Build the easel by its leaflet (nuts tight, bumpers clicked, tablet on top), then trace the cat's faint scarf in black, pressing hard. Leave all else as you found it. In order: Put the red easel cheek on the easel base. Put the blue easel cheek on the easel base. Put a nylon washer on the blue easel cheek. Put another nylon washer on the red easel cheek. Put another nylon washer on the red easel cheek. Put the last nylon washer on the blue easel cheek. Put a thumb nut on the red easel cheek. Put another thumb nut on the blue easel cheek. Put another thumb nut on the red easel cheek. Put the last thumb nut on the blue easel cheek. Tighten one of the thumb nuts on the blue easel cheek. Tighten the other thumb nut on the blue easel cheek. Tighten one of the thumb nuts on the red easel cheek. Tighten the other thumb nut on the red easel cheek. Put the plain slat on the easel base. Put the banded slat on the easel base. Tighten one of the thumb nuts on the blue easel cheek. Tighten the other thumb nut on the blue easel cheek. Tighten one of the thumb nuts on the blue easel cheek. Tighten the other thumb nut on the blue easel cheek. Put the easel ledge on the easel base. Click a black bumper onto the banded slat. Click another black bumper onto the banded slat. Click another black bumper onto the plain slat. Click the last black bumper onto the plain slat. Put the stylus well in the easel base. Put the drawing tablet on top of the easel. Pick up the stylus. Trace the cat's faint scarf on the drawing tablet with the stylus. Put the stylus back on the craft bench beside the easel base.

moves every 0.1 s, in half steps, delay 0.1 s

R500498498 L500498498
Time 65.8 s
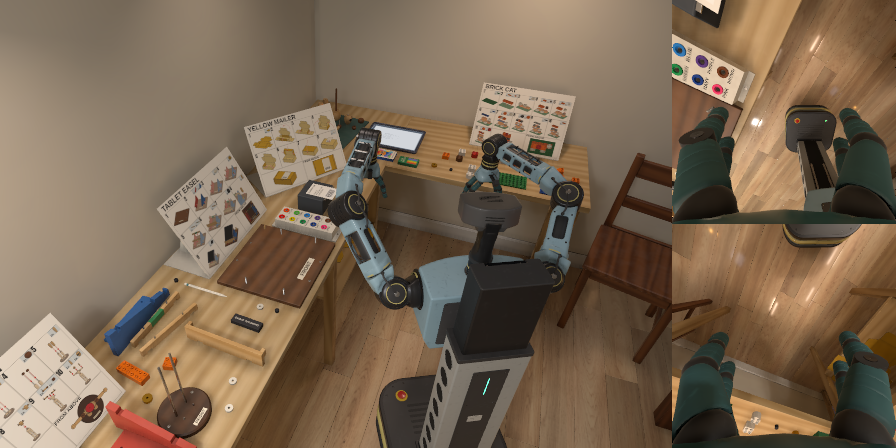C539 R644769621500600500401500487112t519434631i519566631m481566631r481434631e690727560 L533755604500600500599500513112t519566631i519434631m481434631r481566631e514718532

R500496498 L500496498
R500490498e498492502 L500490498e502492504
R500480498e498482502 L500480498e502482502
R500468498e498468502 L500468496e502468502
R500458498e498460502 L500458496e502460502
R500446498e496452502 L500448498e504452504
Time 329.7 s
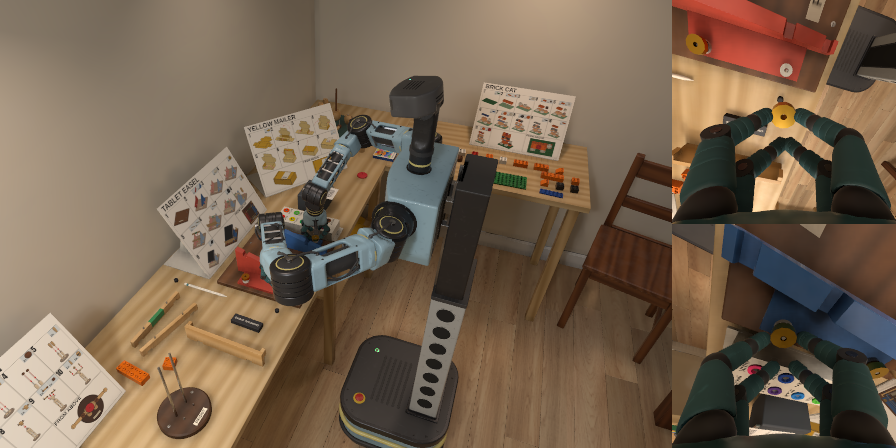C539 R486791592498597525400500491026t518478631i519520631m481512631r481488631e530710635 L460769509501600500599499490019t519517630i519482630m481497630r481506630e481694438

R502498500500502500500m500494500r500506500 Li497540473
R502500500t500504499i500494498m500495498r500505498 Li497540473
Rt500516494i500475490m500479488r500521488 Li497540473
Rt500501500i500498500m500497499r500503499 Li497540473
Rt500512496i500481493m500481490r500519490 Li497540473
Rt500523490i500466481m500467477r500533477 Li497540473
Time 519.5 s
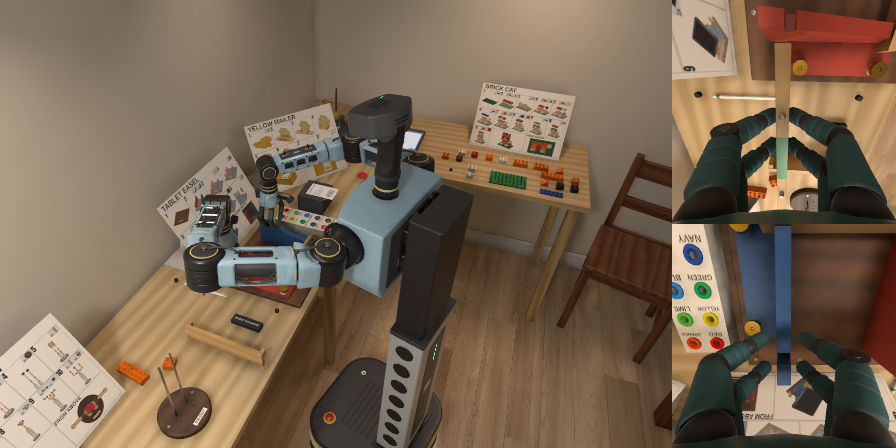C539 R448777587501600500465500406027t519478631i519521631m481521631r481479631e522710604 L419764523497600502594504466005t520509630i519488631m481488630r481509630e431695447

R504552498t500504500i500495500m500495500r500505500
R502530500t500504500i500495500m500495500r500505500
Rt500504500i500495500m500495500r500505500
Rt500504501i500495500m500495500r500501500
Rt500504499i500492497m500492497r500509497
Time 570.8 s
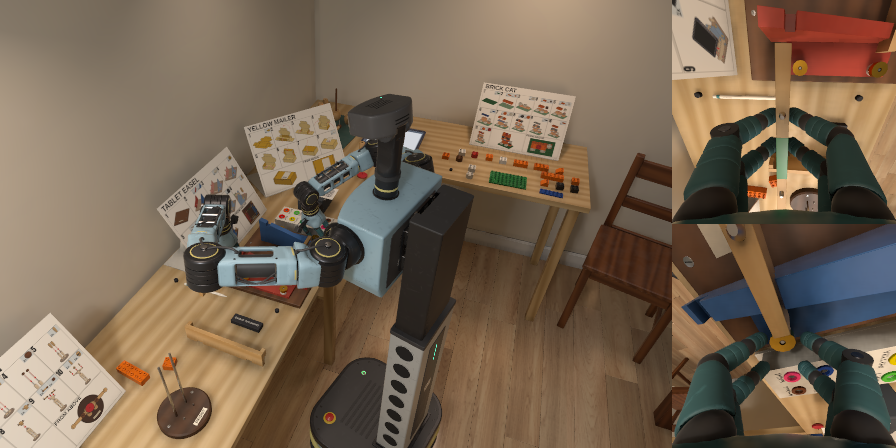C539 R489791590514597522416500554033t518476631i519525631m481524631r481476631e545717616 L419764523497600502594504466005t519509630i519488631m481488630r481509630e431695447

R494500501500428500500 Li498541468m498540469r499461468
R494500501500428500500 Li498541468m498540469r499461467
R494498499500428500500e509484507 Li498541468m498539469r499461467
R494498499500444500500 Li498541468m498540469r499461467
R498498500500468500500 Li498541468m498540469r499461468
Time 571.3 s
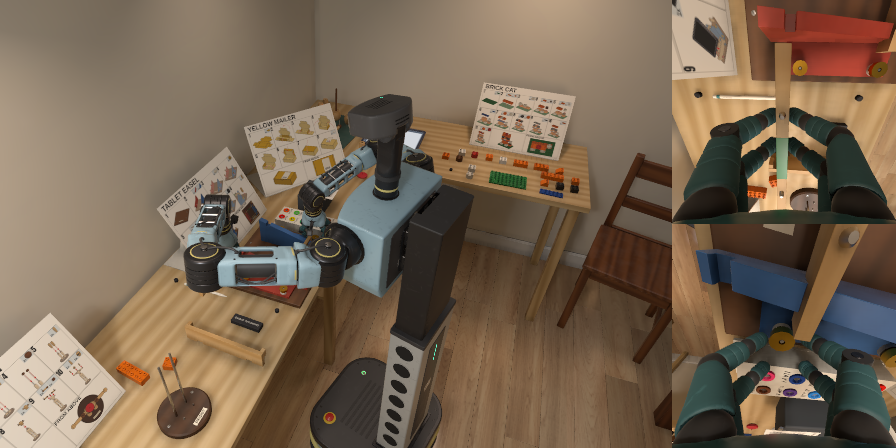C539 R487791591501597526400500504033t518476631i519525631m481524631r481476631e547714617 L419764523497600502594504466005t519509630i519488631m481488630r481509630e431695447

R500500500500488500500 Li498541468m498540469r499461468
Li498541468m498540469r499461467
Li498541468m498540469r499461467
Li498541468m498540469r499461467
Rt500505500i500495500m500496500r500504500 Li498541468m498540469r499461468
Li498541468m498540469r499461468
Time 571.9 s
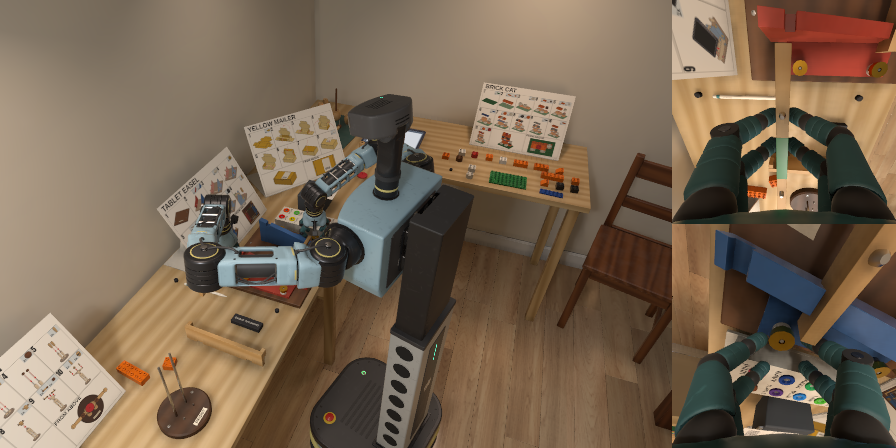C539 R486791591499597526400500494031t518477631i519524631m481524631r481476631e547714617 L419764523497600502594504466005t519509630i519488631m481488630r481509630e431695447

R502498500500502500500t500505500m500496500r500504500 Li498541468m498540469r499461467
Rt501500500i500495500m500496500r500504500 Li498541468m498540469r499461467
R500498500500504500500m500496500r500504500 Li498541468m498540469r498461467
R500500498i500495500m500496500r500504500 Li498541468m498540469r498461468
R502500498500504500500i500501500m500496500r500504500 Li498541468m498540469r498461468
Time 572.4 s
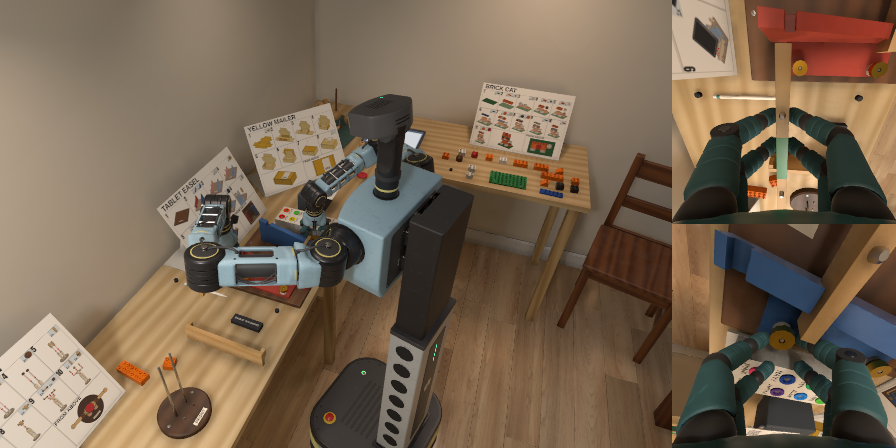C539 R486791591499597526400500496025t519478631i519518631m481518631r481482631e547714617 L419764523497600502594504466005t519509630i519488631m481488630r481509630e431695447

Rm500496500r500504500 Li498541468m498540469r498461467
Rt499501500m500496501r500504501 Li498541468m498540469r498461467
R502498498500502500500m500496501r500504501 Li498541468m498540469r498461467
R502498498500504500500m500495500r500505500 Li498541468m498540469r498461468
Rm500494500r500506500 Li498541468m498540469r498461468
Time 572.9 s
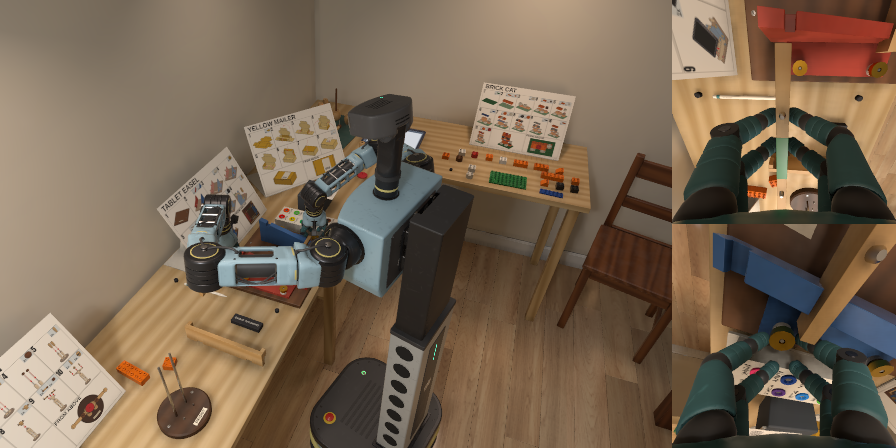C539 R486791591500597526400500498026t518478632i519520631m481513632r481487631e547714617 L419763523497600502594504466005t519509630i519488631m481488630r481509630e431695447

R502500500500508500500m500494500r500506500 Li498541468m498540469r498461467
R504500500500520500500m500494500r500505500 Li498541468m498540469r498461467
R506500499500534500500t500508498i500490497m500491496r500509496 Li498541468m498540469r498461467
R506500499500544500500t500520492i500473487m500476484r500524484 Li498541468m498540469r498461468
R506498497500546502500t501528486i500462477m500466472r500535472 Li498541468m498540469r498461468
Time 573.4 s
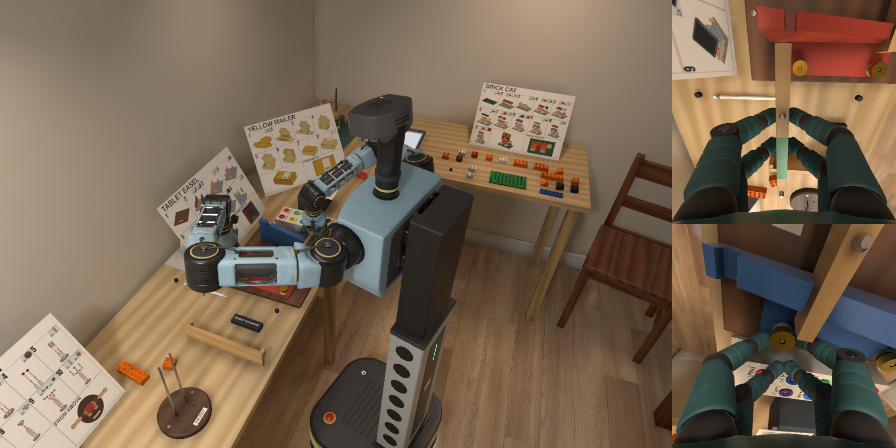C539 R487791591503597525401500511023t518479631i519518631m481506631r481494631e547715617 L419763523497600502594504466005t519509630i519488631m481488630r481509630e431695447

R506498497502548502500i500463477 Li498541468m498540469r498461467
R506498497502548500500t500528485i500460474m500464470r500536470 Li498541468m498540469r498461467
R504498496500550500500t500528485i500459472m500464469r500536469 Li498541468m498540469r498461467
R504498496500548500500e490504495 Li498541468m498540469r498461468
R504498496500550500500 Li498541468m498540469r498461468
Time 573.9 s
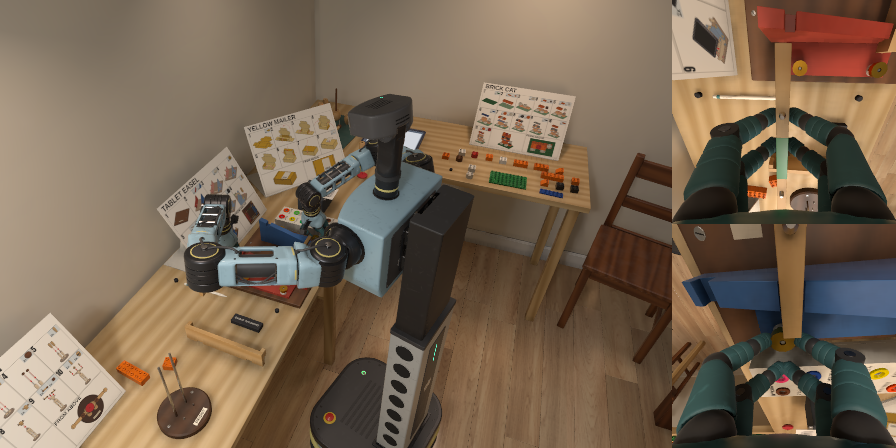C539 R488792591513597523412500548019t518481630i519517630m481504630r481495630e545718616 L419763523497600502594504466005t519509630i519488631m481488630r481509630e431695447

R505498494500548500500 Li498541468m498540469r498461467
R505498494500550500500 Li498541468m498540469r498461467
R505498494500546502500 Li498541468m498540469r498461467
R504498496500532502500 Li498541468m498540469r498461468
Li498541468m498540469r498461468
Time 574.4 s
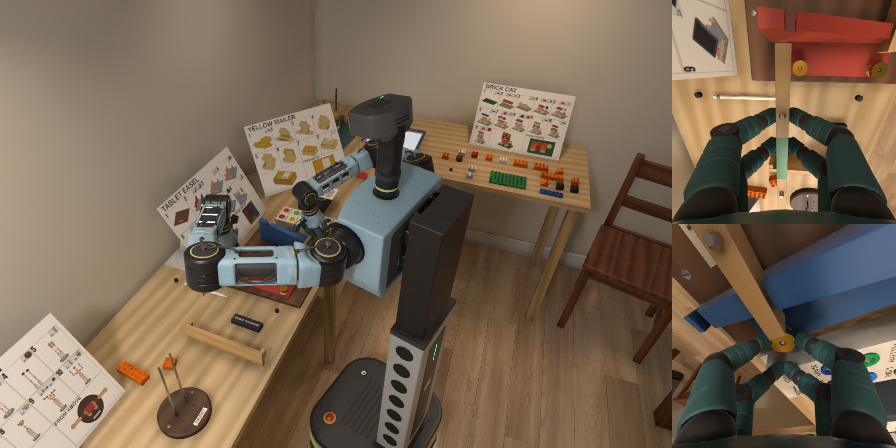C539 R489792590519597517432500574019t518481630i519517630m481504630r481495630e544719615 L419764523497600502594504466005t519509630i519488631m481488630r481509630e431695447

Li498541468m498540469r498461467
R500498498500502500500 Li498541468m498540469r498461467
Li498541468m498540469r498461467
Rt501527487i500461474m500465471r500535471 Li498541468m498540469r498461468
R502496500500500500500t500513495i500479491m500481489r500519489 Li498541468m498540469r498461468
R504494500500498500500t500499500i500501500m500501500r500499500 Li498541468m498540469r498461467
R506494501500496500500t500498500i500502500m500502500r500498500 Li498541468m498540469r498461467
R506494501500496500500t500496500i500504500m500504500r500496500 Li498541468m498540469r498461467
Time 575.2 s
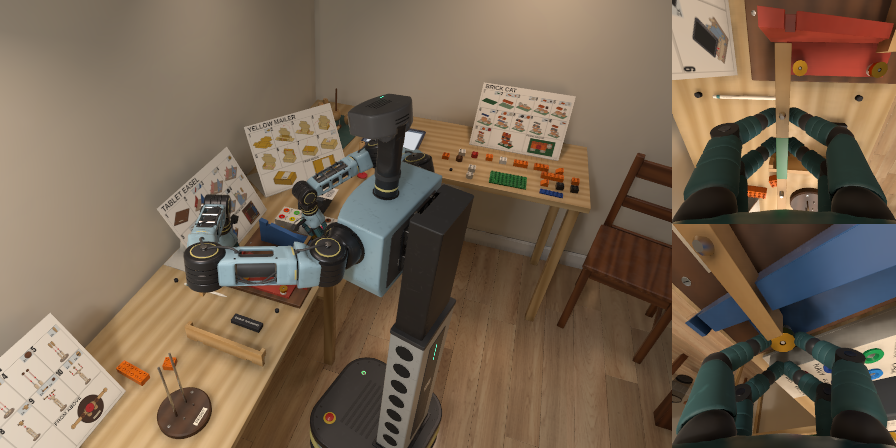C539 R490791590519597517433500574023t518480630i519518631m481506630r481493630e545719615 L419764523497600502594504466005t519509630i519488631m481488630r481509630e431695447

R504496500500496500500t500492500i500507500m500514500r500486500 Li498541468m498540469r498461468
R502498500500494500500i500508500m500516500r500484500 Li498541468m498540469r498461468
R502500498500494500500t501498500i500504500 Li498541468m498540469r498461467
R500500498500494500500t501503500i500500501m500508500r500493500 Li498541468m498540469r498461467
R500500500500476500500t501503501 Li498541468m498540469r498461467
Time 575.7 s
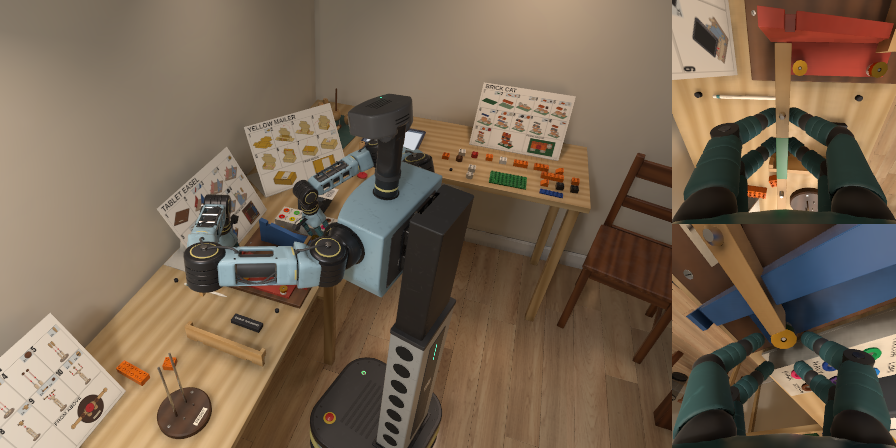C539 R490791590519597518430500572038t518472630i519526631m481521631r481479630e545719615 L419763523497600502594504466005t519509630i519488631m481488630r481509630e431695447

R496498504500448500500t500502501i500499500r500498501e498486504 Li498541468m498540469r498461468
R495498506500422500500 Li498541468m498540469r498461468
R491498505500410500500 Li498541468m498540469r498461467
R492500503500408500500 Li498541468m498540469r498461467
R490500503500408500500 Li498541468m498540469r498461467
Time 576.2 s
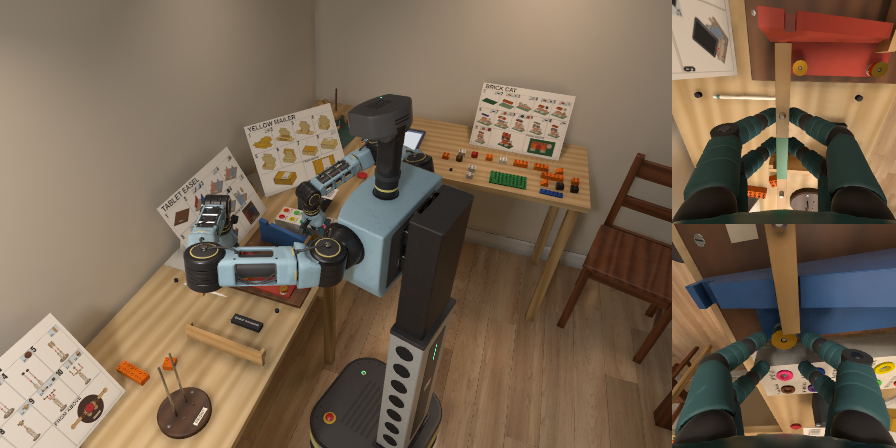C539 R489791591511597524409500541033t519476631i519525631m481524631r481475631e546716616 L419764523497600502594504466005t519509630i519488631m481488630r481509630e431695447

R494498501500426500500 Li498541468m498540469r498461468
R498498500500454500500 Li498541468m498540469r498461468
Li498541468m498540469r498461467
Li498541468m498540469r498461467
Li498541468m498540469r498461467
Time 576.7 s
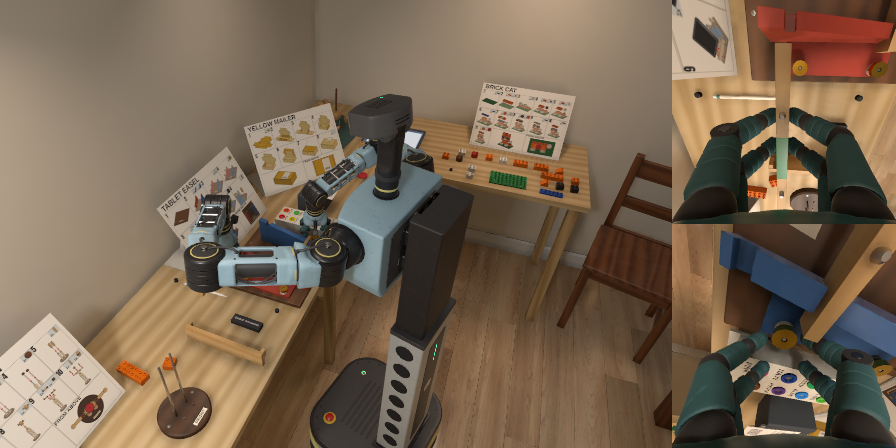C539 R487791591499597526400500494033t519476631i519525631m481524631r481475631e548714617 L419764523497600502594504466005t519509630i519488631m481488630r481509630e431695447

Li498541468m498540469r498461468
Rt500506500i500495500m500496501r500506500 Li498541468m498540469r498461468
R502500498500502500500 Li498541468m498540469r498461467
Rt500506500m500496500r500506500 Li498541468m498540469r498461467
R500500500500504500500i500495500m500495500r500506500 Li498541468m498540469r498461467
R500498500t500500499i500501500m500494500r500506500 Li498541468m498540469r498461468
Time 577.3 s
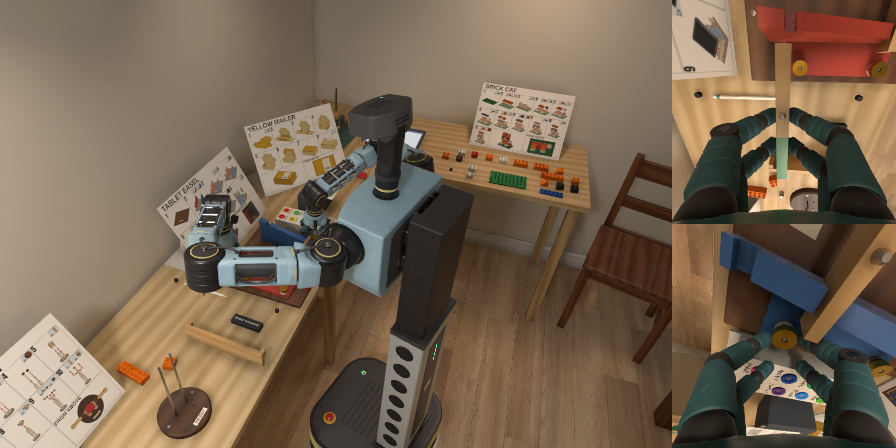C539 R487791591499597526400500496024t519481632i519521631m481520631r481482631e548715617 L419763523497600502594504466005t519509630i519488631m481488630r481509630e431695447

R500498500500504500500r500506500 Li498541468m498540469r498461468
Ri500501500m500495500r500506500 Li498541468m498540469r498461467
R502500498m500495500r500506500 Li498541468m498540469r498461467
R502500498500502500500t500500501m500495500r500506500 Li498541468m498540469r498461467
R502498498500504500500t500500501m500495500r500506500 Li498541468m498540469r498461468
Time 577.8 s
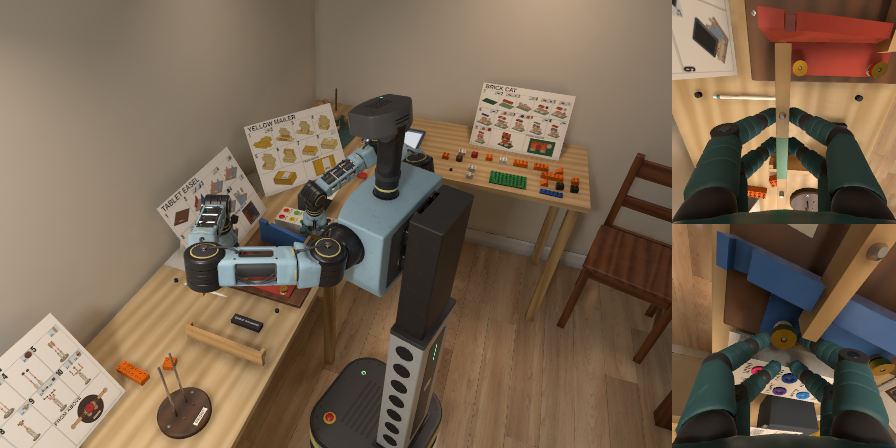C539 R487791591500597526400500497026t519479631i519522631m481513631r481490631e548715617 L419764523497600502594504466005t519509630i519488631m481488630r481509630e431695447

Rt500499500m500495500r500505500 Li498541468m498540469r498461468
Rt500500499m500495500 Li498541468m498540469r498461467
R502500498500506500500m500495500 Li498541468m498540469r498461467
R504500498500520500500t500514495i500481493m500483491r500518490e490498497 Li498541468m498540469r498461467
R506500499500534500500t500525489i500465482m500469477r500533476 Li498541468m498540469r498461468
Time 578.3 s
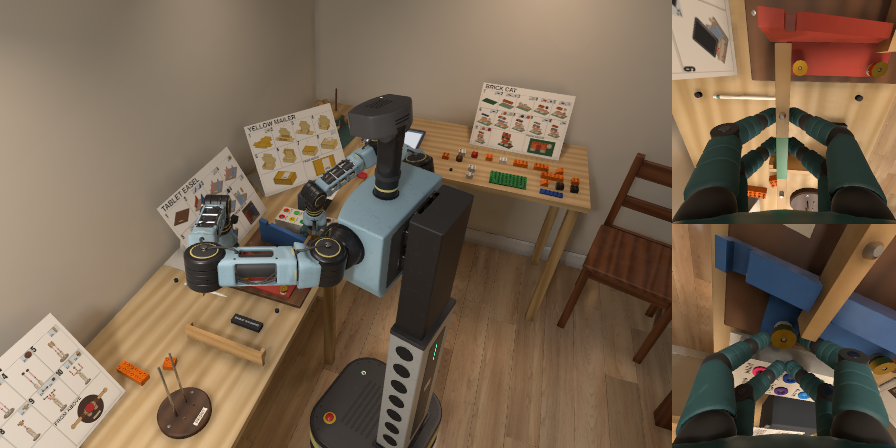C539 R487791591501597526400501502023t519480630i519520631m481507631r481495632e547715617 L419763523497600502594504466005t519509630i519488631m481488630r481509630e431695447

R506498499502544500500t500531484i500458472m500461466r500540464 Li498541468m498540469r498461468
R506498499502548500500r500539465 Li498541468m498540469r498461467
R506498499502548502500m500463468 Li498541468m498540469r498461467
R506498497500548502500t500528485 Li498541468m498540469r498461467
R506498497500550502500i500460474 Li498541468m498540469r498461468
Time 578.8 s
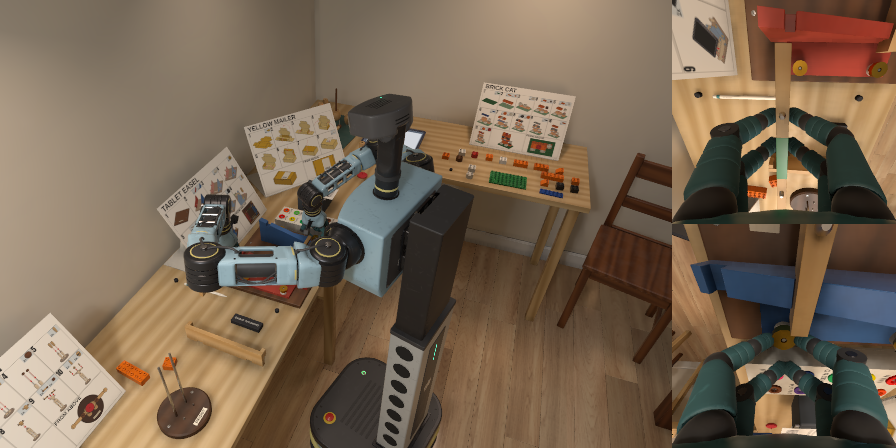C539 R488791591508596525405500532019t518482630i519518630m481505630r481496631e546716616 L419764523497600502594504466005t519509630i519488631m481488630r481509630e431695447

R506498497500550500500 Li498541468m498540469r498461468
R506498497500550500500 Li498541468m498540469r498461467
R506498497500546500500 Li498541468m498540469r498461467
R504498496500538500500e494502497 Li498541468m498540469r498461467
R504498496500528500500 Li498541468m498540469r498461468
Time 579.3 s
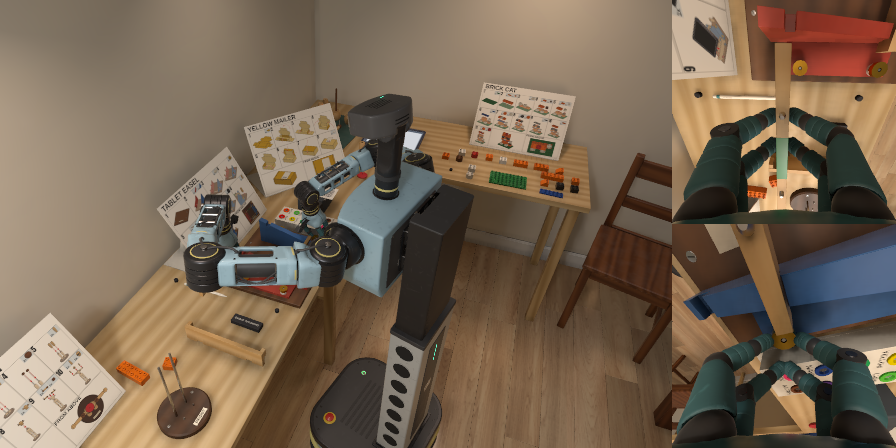C539 R489791590517597520423500564019t517482630i519518630m481505630r481496631e545718615 L419764523497600502594504466005t519509630i519488631m481488630r481509630e431695447

R504498496500522500500 Li498541468m498540469r498461468
R502498496500518500500 Li498541468m498540469r498461467
R502498498500518500500 Li498541468m498540469r498461467
R502498498500516500500 Li498541468m498540469r498461467
Li498541468m498540469r498461468
